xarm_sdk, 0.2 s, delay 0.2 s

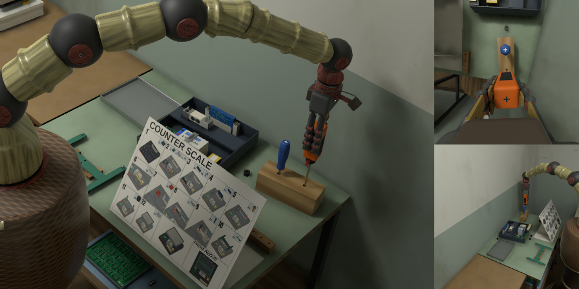R 511 -645 245, -1 -1 -100, 98 -18 0, 41. Base. Camera -845 -790 1367, 72 22 -66, 36 -93 8
arm.set_servo_cartesian([511.2, -644.6, 245.0, -179.8, 0.4, 79.5])
arm.set_gripper_position(265)
base.move(0.0, 0.0, 0.0)

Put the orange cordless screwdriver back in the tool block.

arm.set_servo_cartesian([510.8, -643.2, 215.3, -180.2, -0.2, 79.5])
arm.set_gripper_position(191)
base.move(-0.1, 0.0, 0.0)
